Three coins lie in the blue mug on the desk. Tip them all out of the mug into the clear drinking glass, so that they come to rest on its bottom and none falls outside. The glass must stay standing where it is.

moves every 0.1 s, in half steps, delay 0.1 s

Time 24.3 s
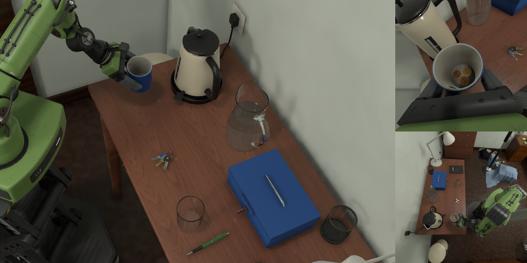C555 R483814514571570506496512401079e433716494

R554470409524526496500
R554476409526526496500
R555480407526526494500
R555482407524524494500
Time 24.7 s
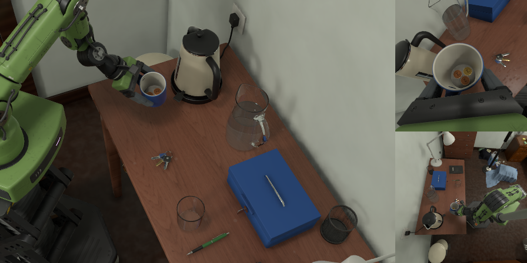C555 R495808495573568503476531408079e443709484

R554486409525522492500
R555486407523522491500
R555490405521522491500
R555492407521520491500
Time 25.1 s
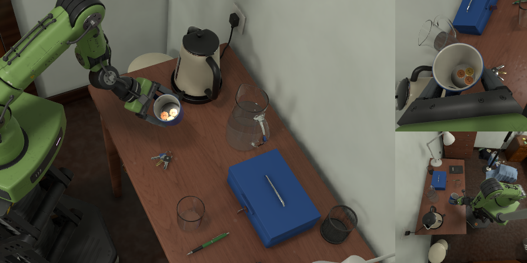C555 R507806474577563502463548421079e453708472

R553494406521520489500
R553494406521520489500
R555496405519520488500
R554498409518518488500
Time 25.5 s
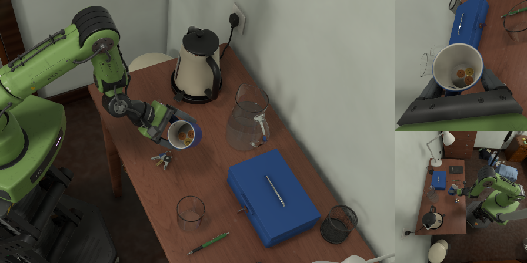C555 R520806454582557500456563436079e462710456

R548498415516516487500
R540498425513514489500
R531498444510510492500
R520498462507508496500e508510459
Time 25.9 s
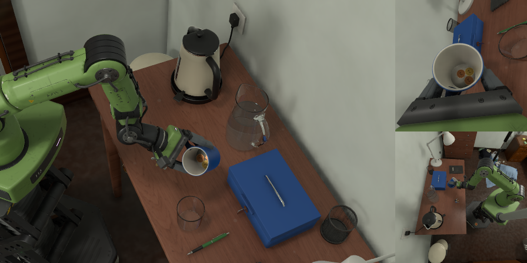C555 R531806435586550495455574450079e468713439

R507496481e504506476
Re500500492
R496496501500500498500
hold
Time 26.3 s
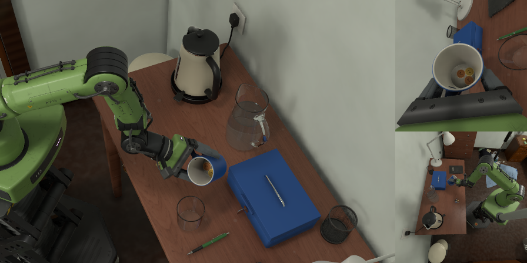C555 R534806430587549494454576454079e469714433

R498496500
R499494498503500497500
R502496490511504490500
R505498481518510486500
